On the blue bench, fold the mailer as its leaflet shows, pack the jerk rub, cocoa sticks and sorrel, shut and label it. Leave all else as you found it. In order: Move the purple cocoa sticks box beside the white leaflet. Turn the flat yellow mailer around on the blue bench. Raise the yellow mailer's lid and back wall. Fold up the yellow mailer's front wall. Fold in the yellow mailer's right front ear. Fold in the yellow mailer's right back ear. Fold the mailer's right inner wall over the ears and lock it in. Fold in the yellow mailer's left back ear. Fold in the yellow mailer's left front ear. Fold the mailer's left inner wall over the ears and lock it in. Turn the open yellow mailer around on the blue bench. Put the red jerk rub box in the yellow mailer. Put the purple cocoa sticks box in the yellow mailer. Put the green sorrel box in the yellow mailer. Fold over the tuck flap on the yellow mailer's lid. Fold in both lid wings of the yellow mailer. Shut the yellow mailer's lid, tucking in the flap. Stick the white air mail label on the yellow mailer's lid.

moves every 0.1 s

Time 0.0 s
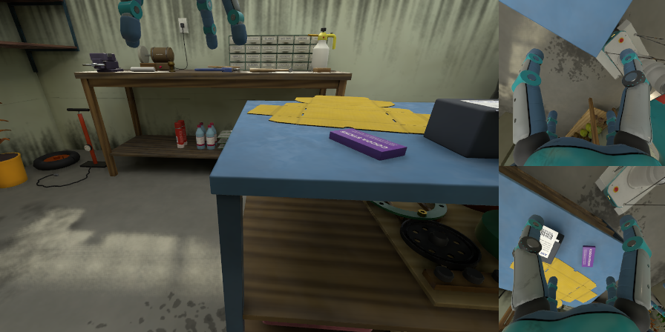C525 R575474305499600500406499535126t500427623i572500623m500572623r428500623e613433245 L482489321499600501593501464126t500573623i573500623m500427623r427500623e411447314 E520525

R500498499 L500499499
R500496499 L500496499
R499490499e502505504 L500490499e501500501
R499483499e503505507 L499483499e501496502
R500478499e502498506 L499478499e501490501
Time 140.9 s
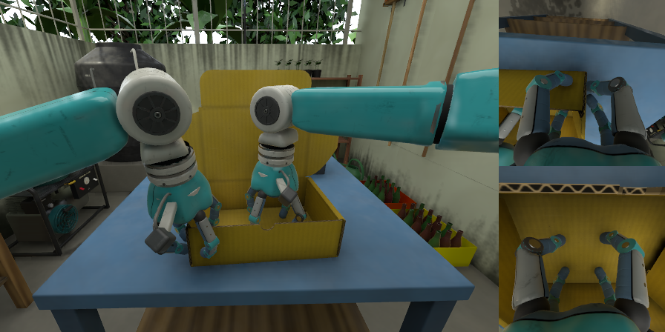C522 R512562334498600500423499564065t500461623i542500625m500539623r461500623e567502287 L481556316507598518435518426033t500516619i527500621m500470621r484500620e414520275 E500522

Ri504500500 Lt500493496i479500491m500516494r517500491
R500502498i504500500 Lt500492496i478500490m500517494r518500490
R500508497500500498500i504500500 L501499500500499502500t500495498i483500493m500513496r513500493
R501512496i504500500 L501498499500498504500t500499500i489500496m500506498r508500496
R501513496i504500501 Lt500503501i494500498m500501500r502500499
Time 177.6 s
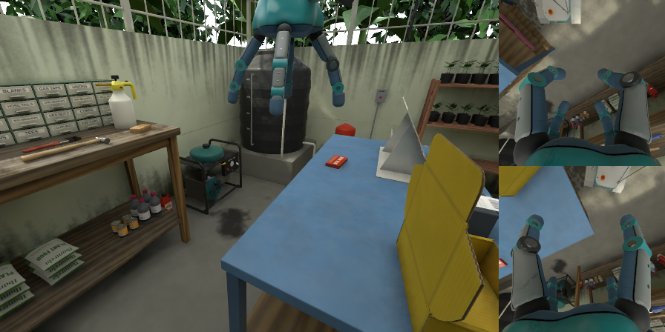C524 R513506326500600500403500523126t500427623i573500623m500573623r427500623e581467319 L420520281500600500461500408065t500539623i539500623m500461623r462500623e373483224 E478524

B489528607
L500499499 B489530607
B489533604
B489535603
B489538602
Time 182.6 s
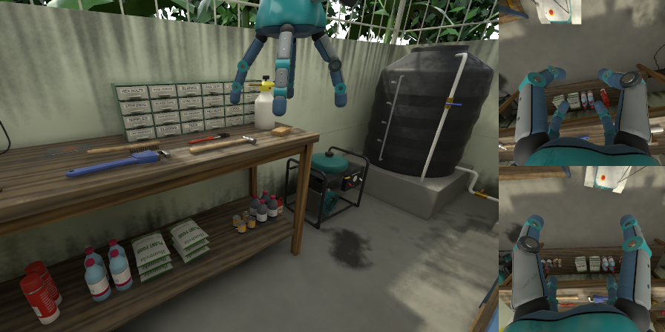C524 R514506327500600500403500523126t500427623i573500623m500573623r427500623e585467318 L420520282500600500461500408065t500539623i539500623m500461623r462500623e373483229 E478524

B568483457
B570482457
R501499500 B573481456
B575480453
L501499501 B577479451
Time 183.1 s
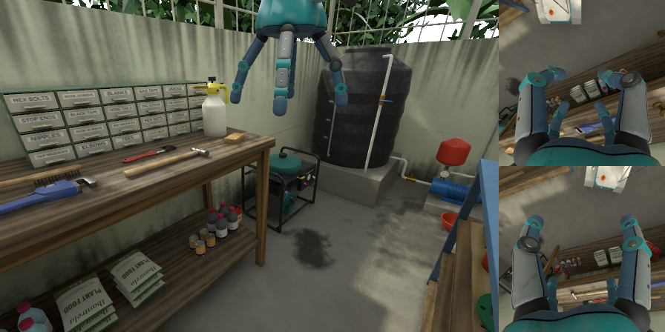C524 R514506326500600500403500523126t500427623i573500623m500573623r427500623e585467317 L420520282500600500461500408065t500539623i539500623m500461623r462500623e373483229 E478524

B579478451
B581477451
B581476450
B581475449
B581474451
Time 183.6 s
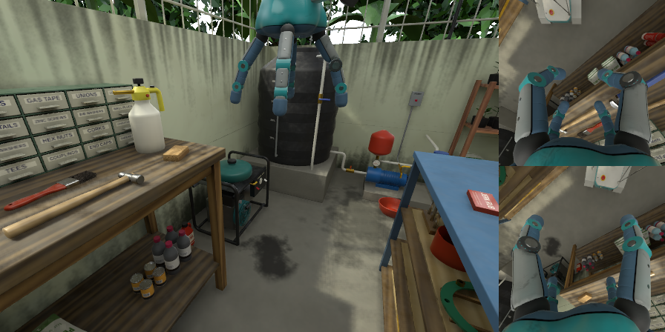C524 R514506326500600500403500523126t500427623i573500623m500573623r427500623e585467317 L420521282500600500461500408065t500539623i539500623m500461623r462500623e374483229 E478524

R501499500 B581472452
B580471451
B579470451
B577469453
R501499500 B576468455
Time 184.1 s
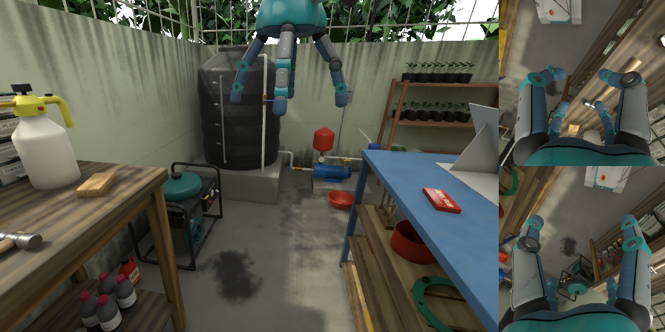C524 R514506327500600500403500523126t500427623i573500623m500573623r427500623e585467317 L420521282500600500461500408065t500539623i539500623m500461623r462500623e374483228 E478524

B574466456
B572465456
B570464459
B568463461
B565462463
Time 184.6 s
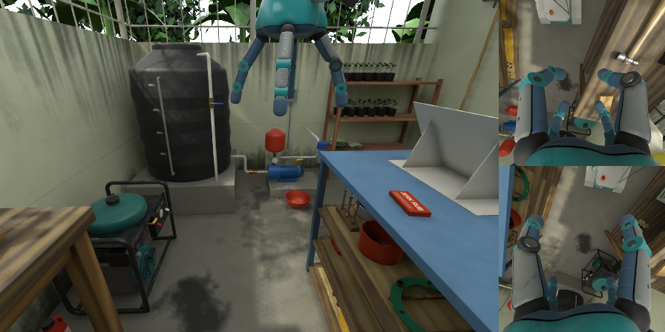C524 R514506327500600500403500523126t500427623i573500623m500573623r427500623e585467317 L420521282500600500461500408065t500539623i539500623m500461623r462500623e374483228 E478524

B562461465
B559459468
B556458471
B553457474
B549456476
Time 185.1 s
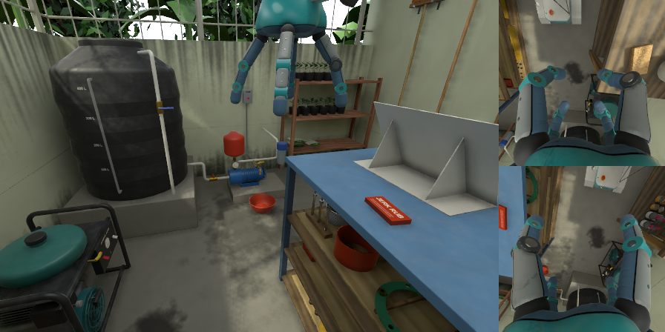C524 R514506327500600500403500523126t500427623i573500623m500573623r427500623e585467317 L420521282500600500461500408065t500539623i539500623m500461623r462500623e374483228 E478524

B545455479
B541454483
L501498498 B538453486
B534452489
B530451493
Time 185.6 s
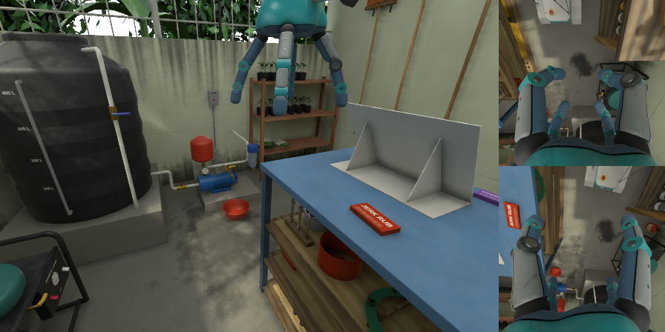C524 R514506327500600500403500523126t500427623i573500623m500573623r427500623e585467317 L420521282500600500461500408065t500539623i539500623m500461623r462500623e374483228 E478524

B526450496
B522450500
B519449504
B516448508
B513448511
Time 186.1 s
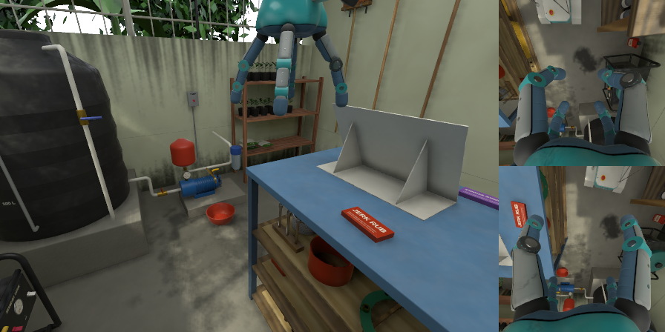C524 R514506326500600500403500523126t500427623i573500623m500573623r427500623e585467317 L420520281500600500461500408065t500539623i539500623m500461623r462500623e374483228 E478524

B510447514
R500498498
hold
L498499497
R502499500
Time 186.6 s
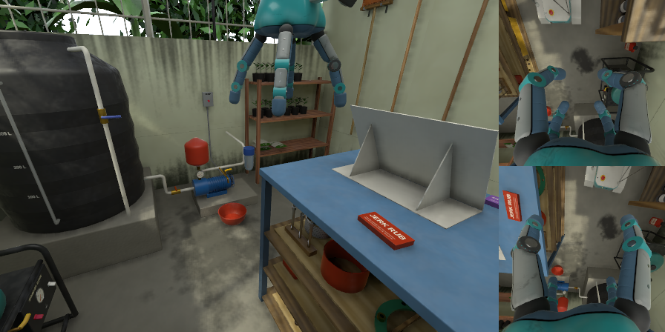C523 R514506327500600500403500523126t500427623i573500623m500573623r427500623e585467318 L420521282500600500461500408065t500539623i539500623m500461623r462500623e374483229 E478524

L504498502
hold
hold
hold
R501497497
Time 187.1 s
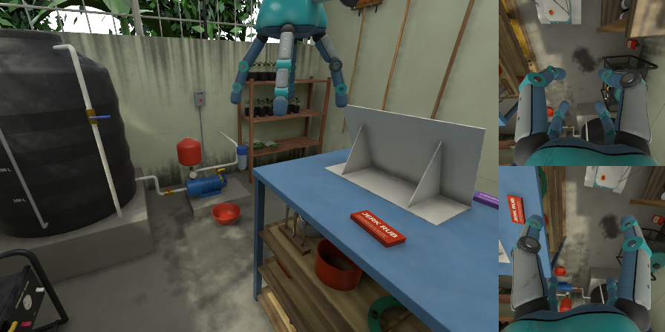C524 R514506326500600500403500523126t500427623i573500623m500573623r427500623e585467317 L420521281500600500461500408065t500539623i539500623m500461623r462500623e374483228 E478524

hold
B500500500 E499500
E485506
R501498497 L501498496 E460516
R497498498500499500500 L497498495500499500500 E434526
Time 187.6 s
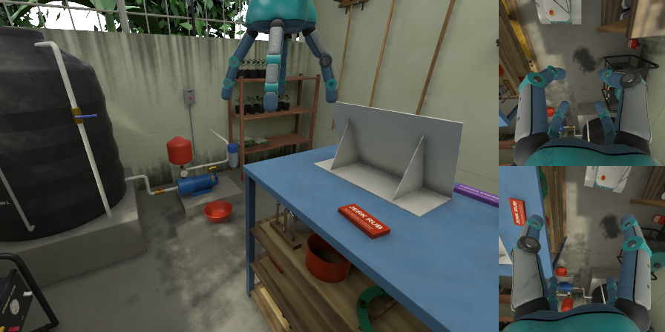C525 R508505327500600500402500518126t500427623i573500623m500573623r427500623e579467322 L417520277500600500466500406065t500539623i539500623m500461623r462500623e373483221 E475525

R495500501500499500500 E424530
E437525
R504498498 L504498499
R506498500 L504498501
R504499501500501500500 L501499503
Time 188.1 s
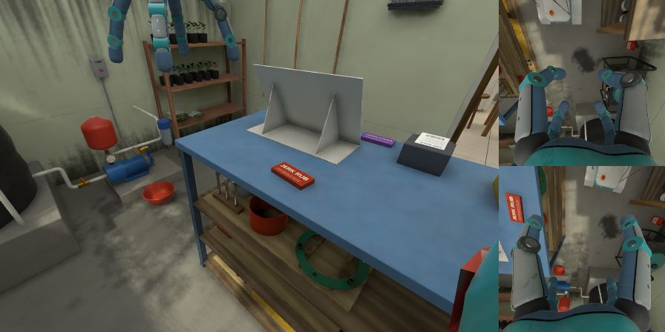C531 R478502326500600500401500488126t500427623i573500623m500573623r427500623e547464341 L405517251500600500495500400065t500539623i539500623m500461623r462500623e379480185 E458532

L499499502500501500500
hold
hold
hold
R512510512500501500500
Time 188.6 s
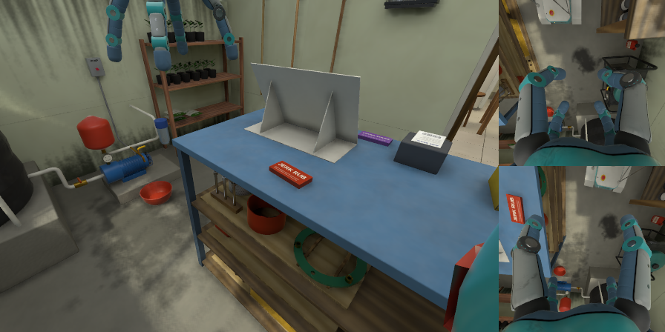C532 R478503326500600500401500488126t500427623i573500623m500573623r427500623e547464342 L405517251500600500495500400065t500539623i539500623m500461623r462500623e379480185 E458532

R524522526500502500500
R530528531500503500500
R530527531500503500500
R529527530500502500500
R528527530500502500500
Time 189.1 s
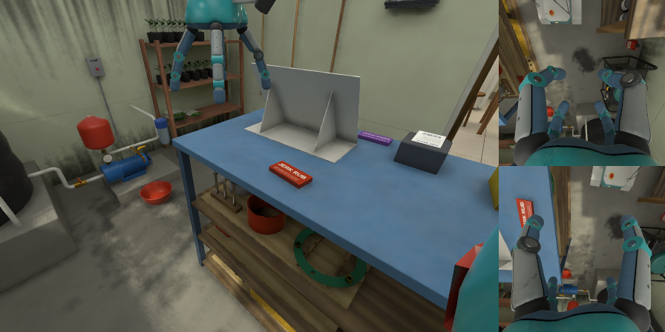C532 R492517341500600500400500493126t500427623i573500623m500573623r427500623e564469342 L405517251500600500495500400065t500539623i539500623m500461623r462500623e380480185 E458532

R529527530500503500500
R529526530500503500500
R529526530501503500500
R528527530501503500500
R528527530500503500500
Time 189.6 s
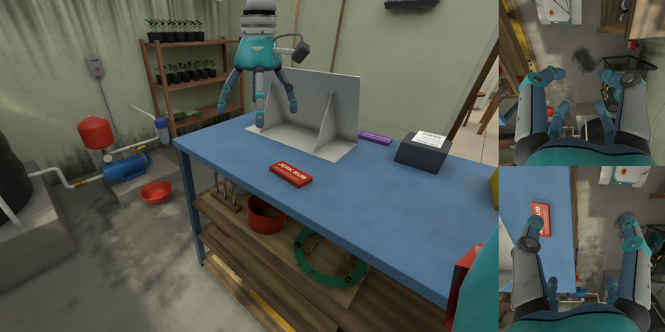C532 R506531357500600500400500498126t500427623i573500623m500573623r427500623e578474340 L405517251500600500495500400065t500539623i539500623m500461623r462500623e380480185 E458532

R529527530
R529527530500502500500e510506497
R529527530500503500500e508506497
R529526531501503500500e505508498
R528527529501503500500
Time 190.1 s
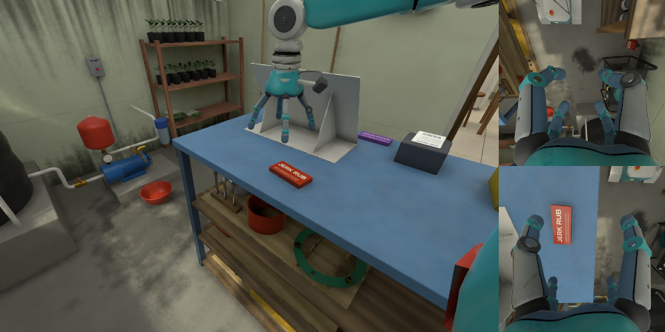C532 R521546373500600499400500503126t500427623i573500623m500573623r427500623e583478338 L405517251500600500495500400065t500539623i539500623m500461623r462500623e380480185 E458532

R524527525500502500500
R519528520500502500500
R512530513
R506531506
R503532501
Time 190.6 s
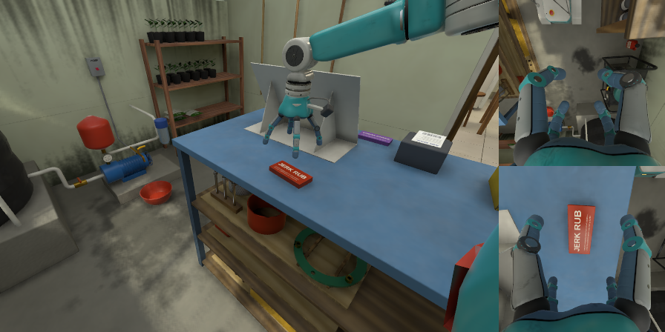C532 R531564385500600499400500506126t500427623i573500623m500573623r427500623e581486337 L405516251500600500495500400065t500539623i539500623m500461623r462500623e380479185 E458532

R501529499
R500518499
hold
hold
hold
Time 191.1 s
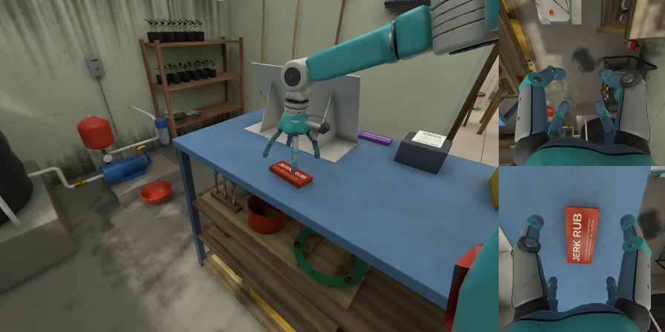C532 R531573385500600500400500506126t500427623i573500623m500573623r427500623e578491337 L405517251500600500495500400065t500539623i539500623m500461623r462500623e380479185 E458532

hold
R502510500500502500500t500505500i495500500m500495500r505500500
R502521501500504500500t500513500i488500500m500488500r512500500
R502524501500504500500i488500500m500488500
R502521501500503500500t500510500i489500500m500489500r510500499
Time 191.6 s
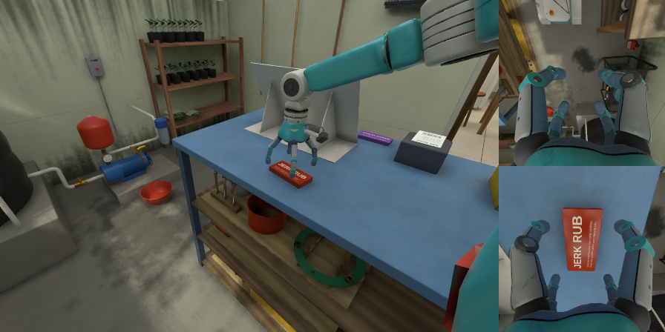C532 R532580385500600500401500510111t500438623i563500624m500562623r437500624e575495336 L405517251500600500495500400065t500539623i539500623m500461623r462500623e380479185 E458532

R501518499t500506500i489500500m500489500r510500499
R500514499t500505500i489500500m500489500r511500500
R501507500t500504500i489500500m500489500r512500500
Rt500505500i489500500m500489500r512500500
Rt500507500i489500500m500489500r512500500
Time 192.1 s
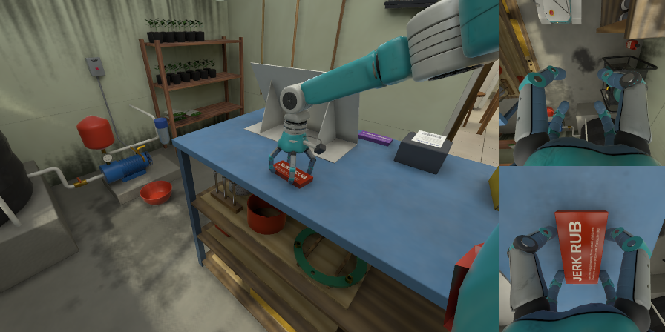C532 R532587385500600499401500512089t500446623i549500624m500549623r451500623e572500335 L405517251500600500495500400065t500539623i539500623m500461623r462500623e380479185 E458532

Rt500508500i502500500m500502500r499500500
Rt500499500i498500500m500498500r503500500
Rt500501500i492500499m500491499r509500499
Rt500505500i484500498m500483498r516500499
Rt500508500i484500498r517500498
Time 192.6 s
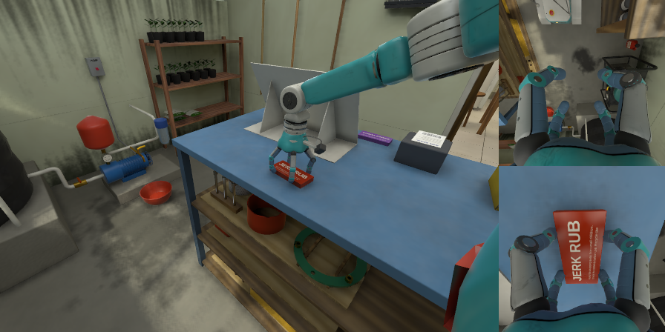C532 R532587386500600500401500512086t500448623i545500623m500547623r451500623e572500335 L405517251500600500495500400065t500539623i539500623m500461623r462500623e380479185 E458532

R500498499i487500498
Rr515500498
Rr515500499
hold
hold
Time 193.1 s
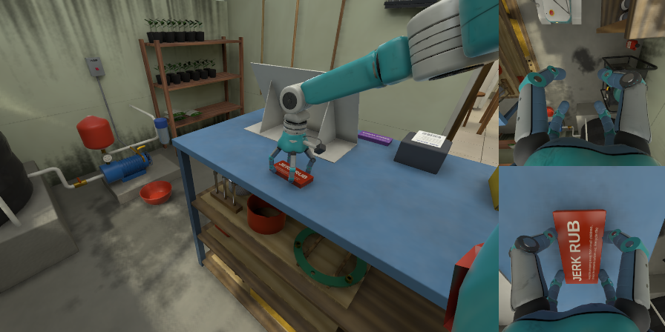C532 R532587385500600500401500512085t500449623i545500623m500547623r452500623e572500335 L405517251500600500495500400065t500539623i539500623m500461623r462500623e380479185 E458532

R501487499
R501474499
R500460500e515474506
R500452499
R499449497
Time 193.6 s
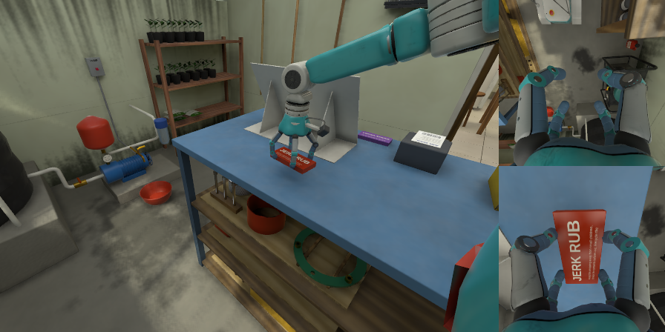C532 R532572385500600500401500512085t500449623i545500623m500547623r451500623e578490337 L405517251500600500495500400065t500539623i539500623m500461623r462500623e380480185 E458532

R495452494500500500500
R489460486
R482467477m499486499
R476474470500499500500m499486499
R472479465m498486499
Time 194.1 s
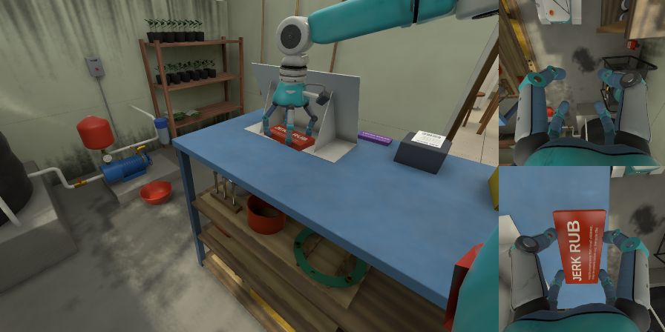C532 R524552376500600500401500511085t500449623i545500623m500547623r451500623e583480338 L405517251500600500495500400065t500539623i539500623m500461623r462500623e380480185 E458532

R470482463500499500500m498486499
R470481462m498486499e489495504
R470480462500499501500m498486499e488495504
R470481463m498486499e485497504
R470481463499499500500m498486499
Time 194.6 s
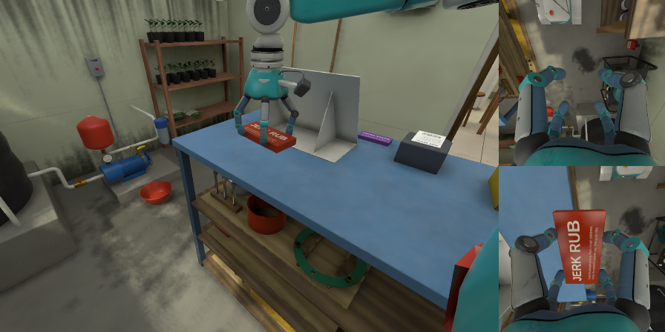C532 R510543358500600500400500509085t500449623i545500623m500547623r451500623e578478339 L405517251500600500495500400065t500539623i539500623m500461623r462500623e380479185 E458532

R470481462499498500500m498486498
R470481463m498486498
R470481463500499500500m498486498
R470481462500499500500m498486499
R470481462m497486499
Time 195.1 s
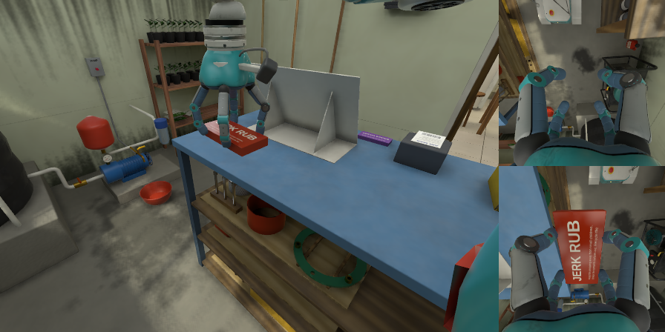C532 R492533336500600500400500507084t500449623i545500623m500546623r451500623e564478341 L405517251500600500495500400065t500539623i539500623m500461623r462500623e380480185 E458532

R470480462500499501500m497486499
R472482465m497486499
R483488478500499500500m497486499
Rm497486498
Rm497486498
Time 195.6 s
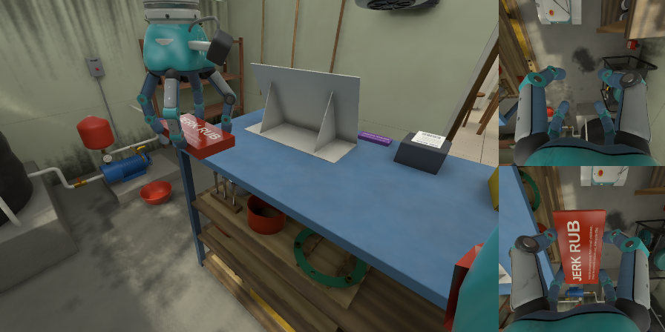C532 R480526323500600500400500505085t500449623i545500623m500547623r451500623e551478341 L405517251500600500495500400065t500539623i539500623m500461623r462500623e380480185 E458532

Rm497486498
Rm497486499
Rm497486499
Ri488501499m497486499 B499500501
Rm497486499 B496500503
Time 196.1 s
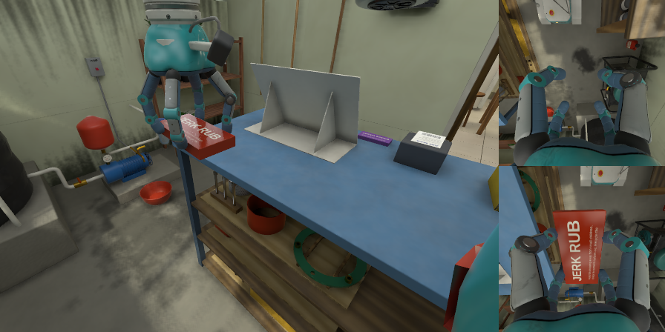C532 R480527323500600500400500505084t500449623i545500623m500547623r451500623e551478341 L405517251500600500495500400065t500539623i539500623m500461623r462500623e380480185 E458532

Rm497486499 B492500507
Rm497486498 B487500512
Rm497485498 B483500517
Ri489501499m497485498 B478500520
R500498498m497486499 B474501524
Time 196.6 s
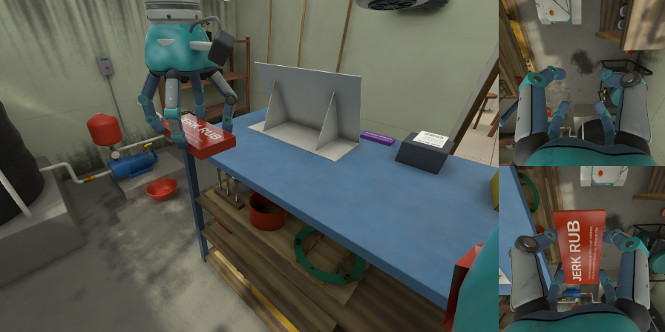C532 R481527323500600500400500505084t500449623i545500623m500546623r451500623e551478341 L405517251500600500495500400065t500539623i539500623m500461623r462500623e380480184 E458532

Rm497486499 B470501527
Rm497486499 B465502534
Rm496485498 L501499498 B461502538
Rm496485498 B458502546
Rm496485498 L501498498 B454502552
